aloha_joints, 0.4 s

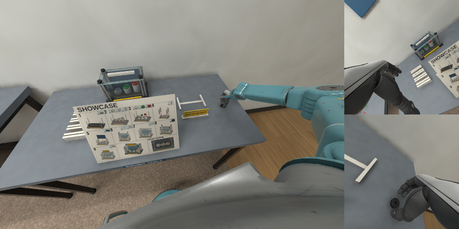R joints 64 65 -91 71 47 -34 66, 521 -543 817, 0 0 -100, 87 -50 0, 44, tips 15 18 124, 24 76 126, 7 76 125. L joints 67 70 -18 118 77 -105 34, 423 377 1213, 0 0 -100, -100 0 0, 96, tips 15 12 123, 21 -106 124, 4 -106 125. Torso joints 341. Base. Head -20 52. Camera 127 -26 1390, 58 -21 -79, -34 -94 0
[1.171, 1.219, -0.314, 2.065, 1.348, -1.836, 0.594, 1.00, 0.015, 0.012, 0.123, 0.021, -0.106, 0.124, 0.004, -0.106, 0.125, 1.125, 1.136, -1.583, 1.235, 0.812, -0.593, 1.147, 0.46, 0.015, 0.018, 0.124, 0.024, 0.076, 0.126, 0.007, 0.076, 0.125, 0.341, 0.000, 0.000, 0.000, -0.347, 0.906]

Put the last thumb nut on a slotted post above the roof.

[1.171, 1.219, -0.314, 2.065, 1.348, -1.836, 0.594, 1.00, 0.015, 0.012, 0.123, 0.021, -0.106, 0.124, 0.004, -0.106, 0.125, 1.085, 1.095, -1.581, 1.171, 0.788, -0.551, 1.170, 0.46, 0.015, 0.017, 0.124, 0.025, 0.076, 0.125, 0.007, 0.076, 0.125, 0.341, 0.000, 0.000, 0.000, -0.346, 0.906]
